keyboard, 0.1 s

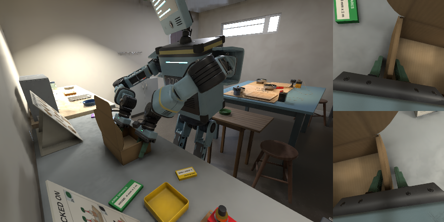R -303 432 751, -38 87 -32, -65 -1 76, 33. L -145 432 590, -37 87 -33, -65 1 76, 32. Base. Camera 455, -1 36 93, 100 4 0

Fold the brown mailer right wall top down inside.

R> d4 r13 w4 i2 l2 z2 L> d3 r13 w1 i2 l2 z2
